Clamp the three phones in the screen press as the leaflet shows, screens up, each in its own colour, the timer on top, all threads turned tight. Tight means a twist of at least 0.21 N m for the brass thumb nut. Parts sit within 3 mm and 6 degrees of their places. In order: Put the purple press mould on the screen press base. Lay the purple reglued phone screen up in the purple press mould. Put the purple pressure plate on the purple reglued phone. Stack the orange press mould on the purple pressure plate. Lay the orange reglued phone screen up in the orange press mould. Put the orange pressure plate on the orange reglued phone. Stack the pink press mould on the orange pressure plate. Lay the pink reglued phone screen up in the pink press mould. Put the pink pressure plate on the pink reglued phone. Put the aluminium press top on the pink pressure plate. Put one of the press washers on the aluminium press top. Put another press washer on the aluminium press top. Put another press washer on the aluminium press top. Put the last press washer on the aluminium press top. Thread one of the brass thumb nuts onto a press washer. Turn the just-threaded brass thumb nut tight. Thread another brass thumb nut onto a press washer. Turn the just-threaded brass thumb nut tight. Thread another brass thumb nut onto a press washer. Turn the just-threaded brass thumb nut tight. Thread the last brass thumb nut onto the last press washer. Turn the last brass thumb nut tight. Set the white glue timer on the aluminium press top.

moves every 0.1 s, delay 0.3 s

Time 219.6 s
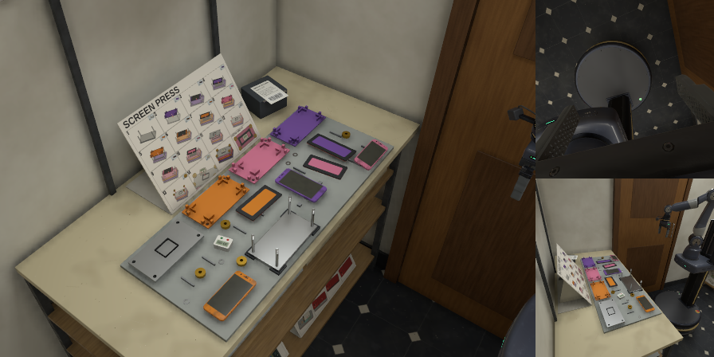C545 R644721466500600499563501578110e663629391

hold
B503500500
B511500501
B522501502
B532501502
B542501503
B551501503
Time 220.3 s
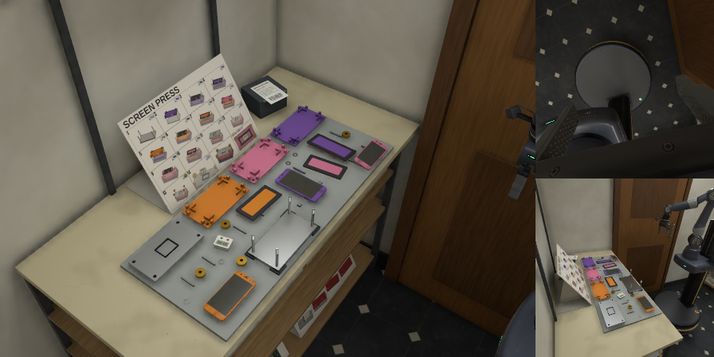C545 R642721468500600499563501578110e661629392

B556501504
B561502504
B564502504
B567502505
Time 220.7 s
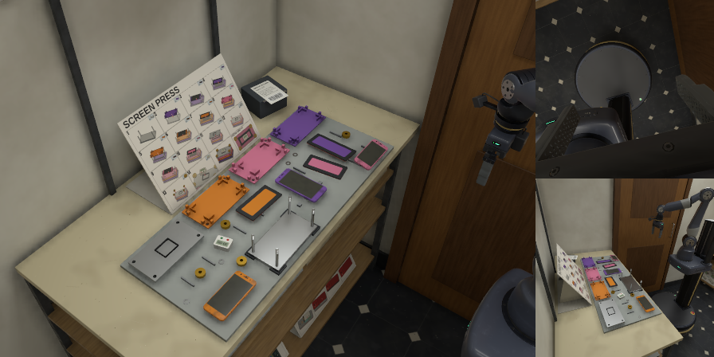C545 R625721480500600499562501578110e647629403

B564502505
B562502504
B559501504
B552501503
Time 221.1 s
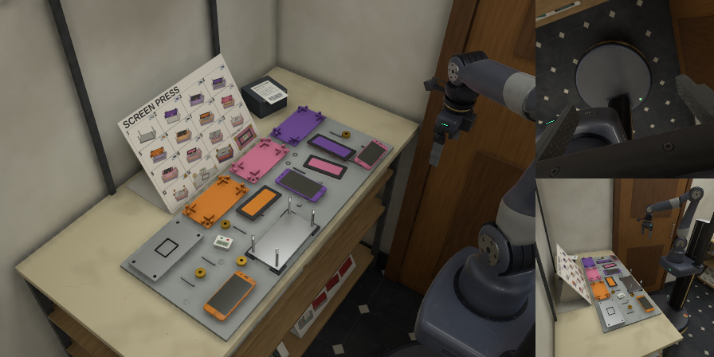C545 R601721496500600499561501579110e625629419

B544501503
B535501503
B525501502
B514500501
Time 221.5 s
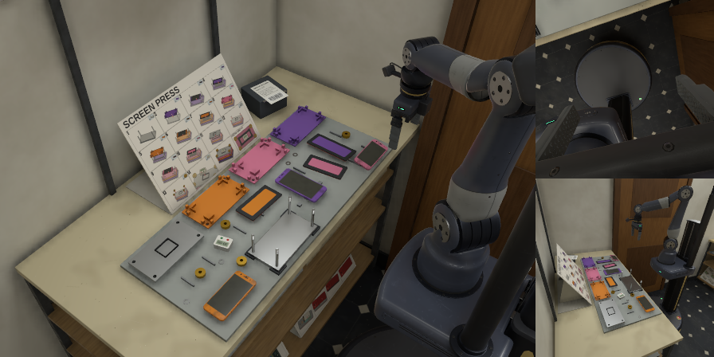C545 R580721511500600499560501580110e604629434

hold
hold
hold
hold
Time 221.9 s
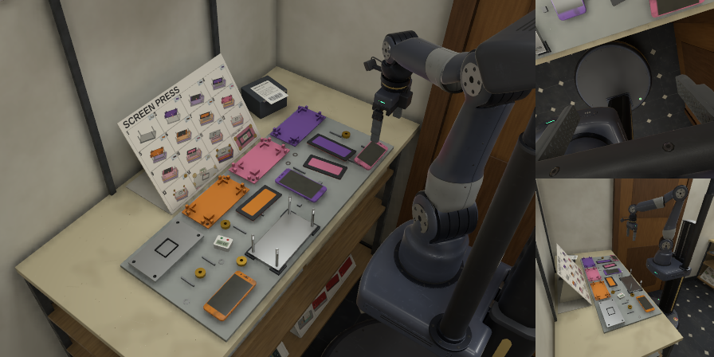C545 R572721516500600499560501580110e594629441

R494503496500499500500
R486507490500498500500
R475511483500496500500
R466515476500495500500
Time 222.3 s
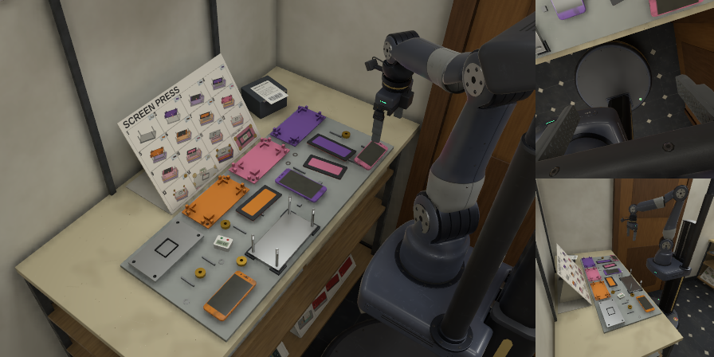C545 R572721516500600499559501580110e594629441

R461518473500495500500
R459519472500494501500
R459520472500494501500
R459519471500494501500
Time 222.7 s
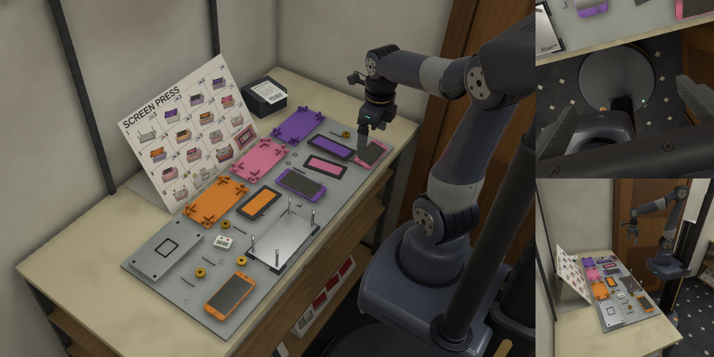C545 R560727507501600499555500584110e595629441

R459519471500494501500
R459519471499494501500
R459519472499494501500
R458519472500494501500
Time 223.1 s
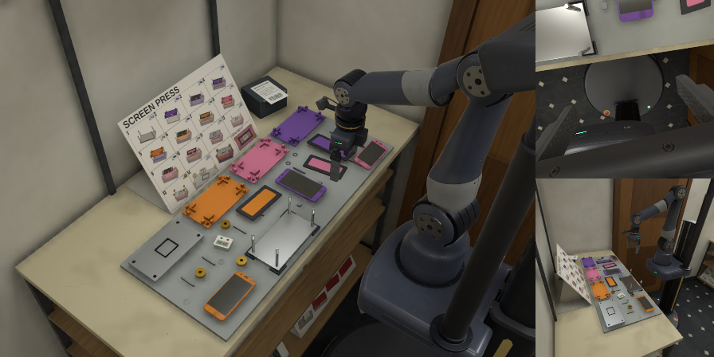C545 R542735495501600500547500588110e593629445

R458519471500494501500
R459519472499494501500
R459519472499494501500
R462517474500494501500
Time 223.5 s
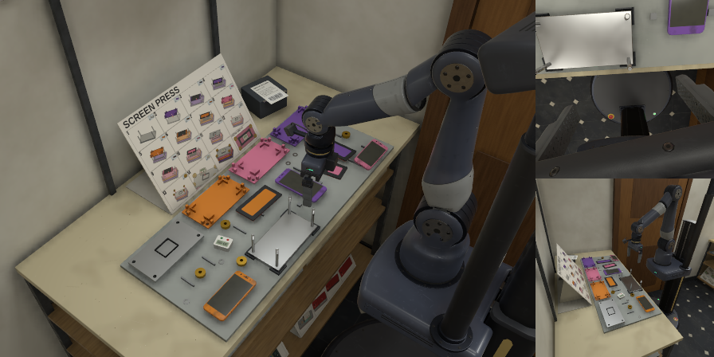C545 R524744482501600500539499592110e583630451

R471513480500496501500
R482508487499497501500
R492503495
hold
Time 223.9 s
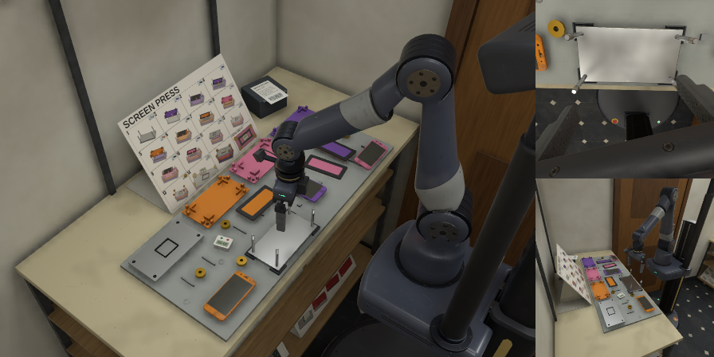C545 R507752471501600501530499595110e567633453

R500499500
hold
hold
hold
hold
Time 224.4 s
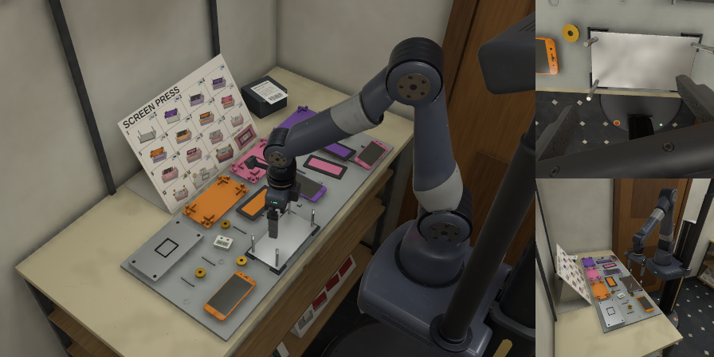C545 R504753468500600500529500596110e563635453

R501499501
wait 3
R502501509500504500500
R504503520500509500500
R506505535500515500500
R507506546500520500500
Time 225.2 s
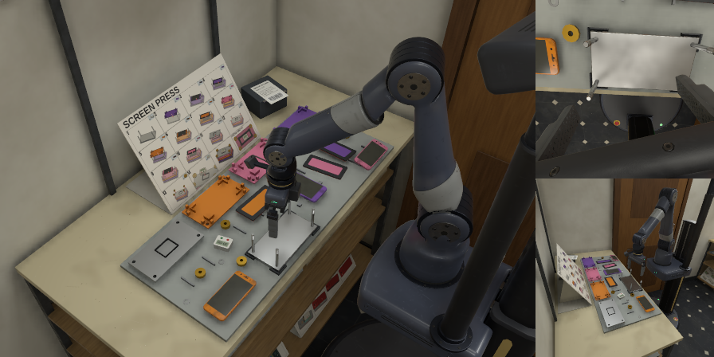C545 R504753469500600500530500596110e563635453

R508508553501522500500
R509508555501523500500
R509508555500524500500
R508507555500524500500
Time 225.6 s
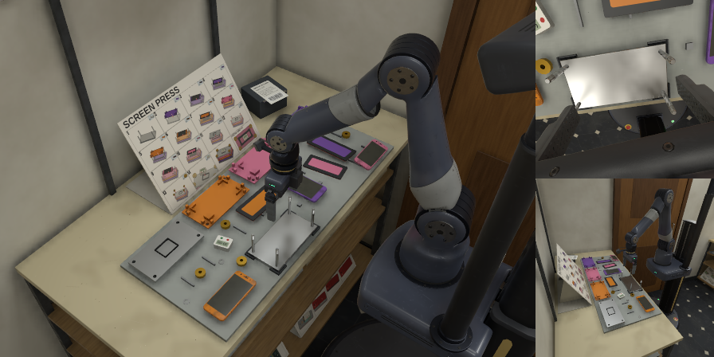C545 R506755485500600499552500585110e561636458

R508507556501524500500
R508508555501524500500
R509508555501523500500
R509507554501523500500
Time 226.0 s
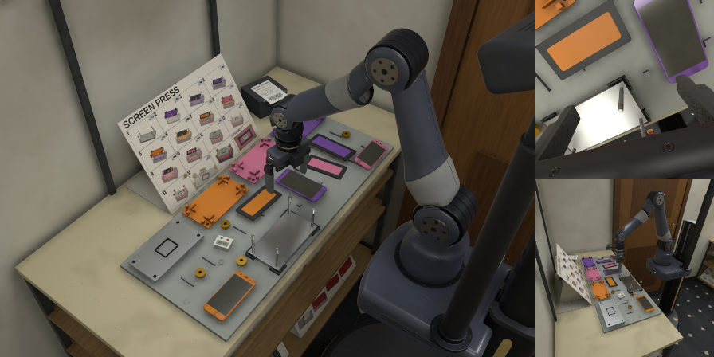C545 R510759509500600499579500562110e558640470

R508507554501524500500
R508508555501524500500
R508508554501523500500
R508507554500523500500
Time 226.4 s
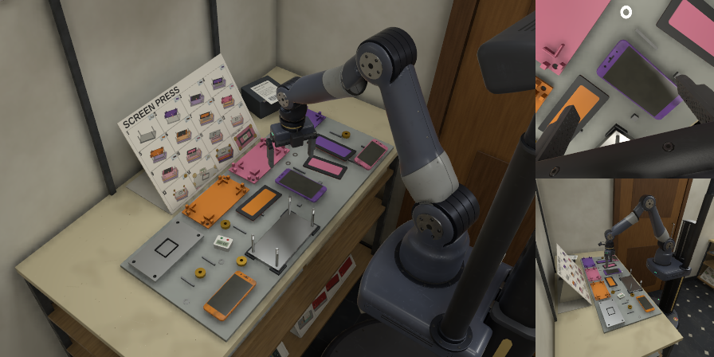C545 R513763533500600500595500530110e556647484

R508507554500524500500
R509508554501524500500
R508507554501523500500
R508507554501523500500
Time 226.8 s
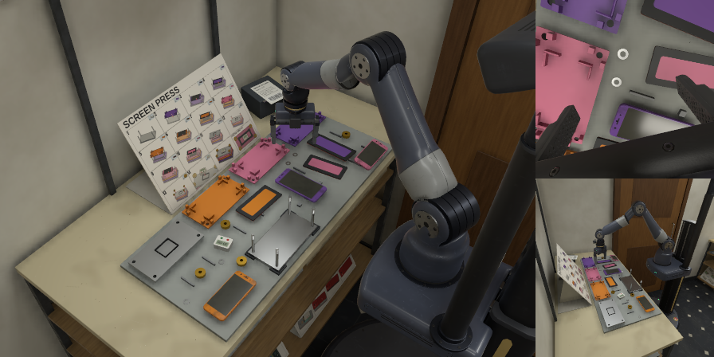C545 R517766557501600499600499494110e556657498

R508507552501523500500
R508507549501522500500
R506505537501516500500
R504503524501510500500
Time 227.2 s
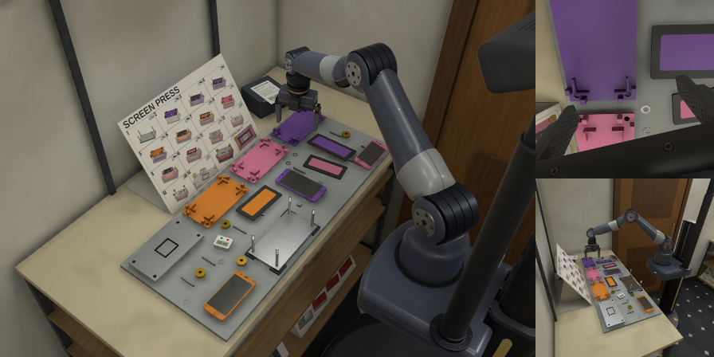C545 R520770581501600499591499459110e556672512

R502500511
R501499503500501500500
hold
R500499499
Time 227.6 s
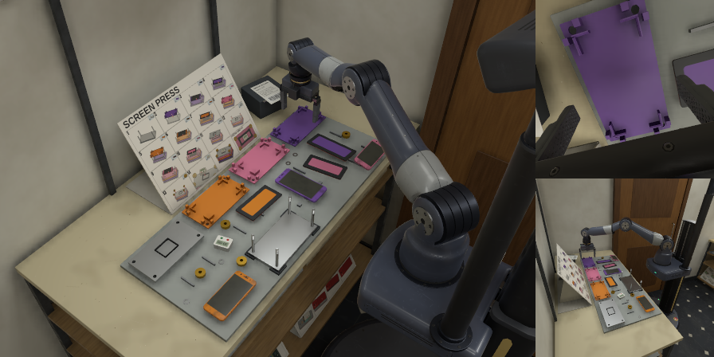C545 R522772596501600499580499440110e557689522

hold
hold
R500499499
hold
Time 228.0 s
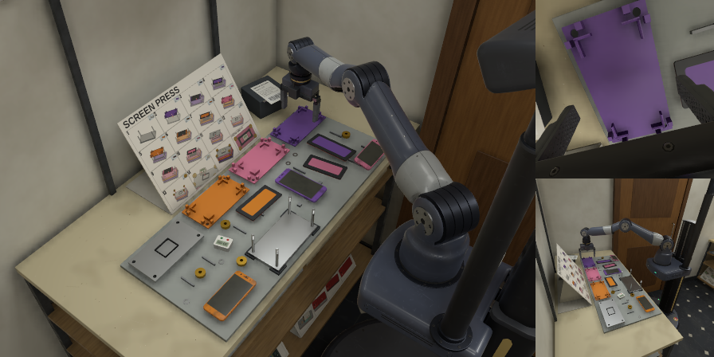C545 R522772596501600499580498440110e557691522

R500498498
hold
R500499499
hold
R500503499
R500508498500500501500
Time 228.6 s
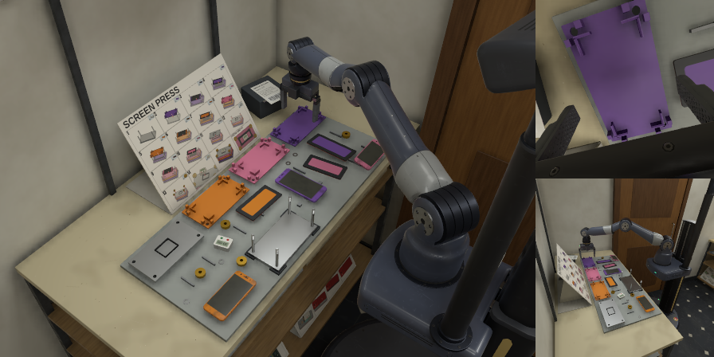C545 R522772595501600499580498440110e556690522

R500517498
R500525498
R500525498
R501517499
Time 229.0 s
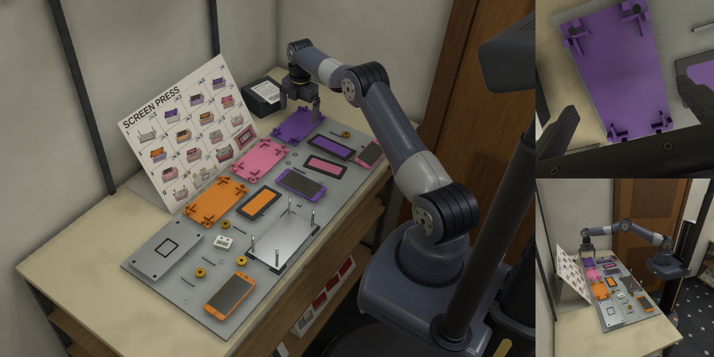C545 R522774595501600499580499440110e556691522

R501508499
R500503499
R500500499
hold
